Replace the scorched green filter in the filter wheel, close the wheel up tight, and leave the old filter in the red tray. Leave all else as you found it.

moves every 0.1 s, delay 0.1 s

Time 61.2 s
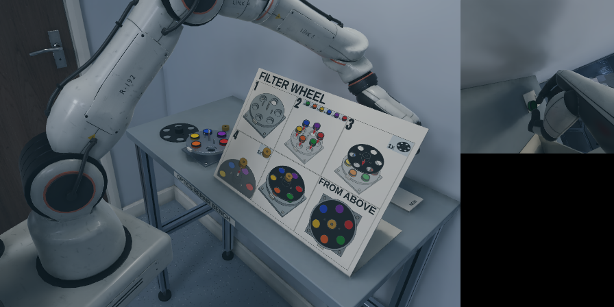C532 R589613434493596474595499469007t524546655i525584657m509564590r486560580l469559573e481514402

R456494543
R456494543
R456495543
R454495545
R455495543
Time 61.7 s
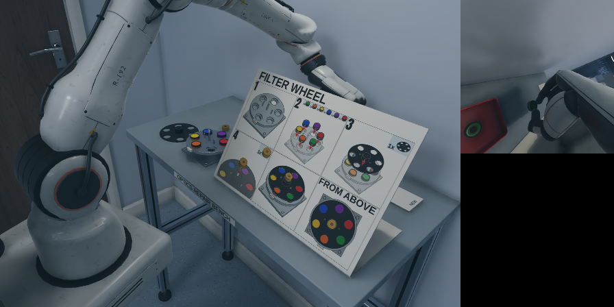C532 R562610460493596474595499469007t524546655i525584657m509564590r486560580l469559573e471511409

R454495542
R452495540
R451495537500499501500
R448495535500496501500
R444495529500492501500
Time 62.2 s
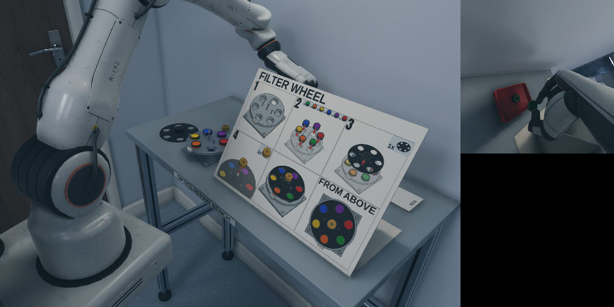C532 R539608478493596473596499472007t524546655i525584657m509564590r486560580l469559573e461511416

R441495522500490502500
R438495512500488502500
R438495504500486501500
R438495494501485501500
R441497485501486502500
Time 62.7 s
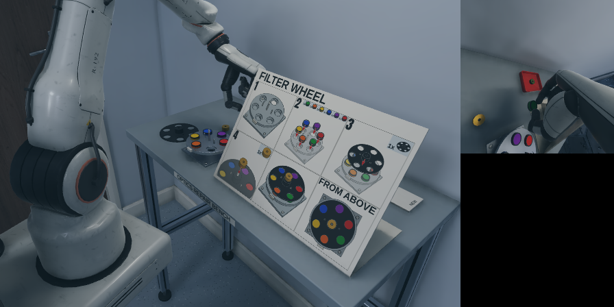C532 R503606483501596472600499498007t524546655i525584657m509564590r486560580l469559573e445502408

R453499468500487502500
R466502454500488501500
R477509448500491502500
R486516455500494502500
R493525472
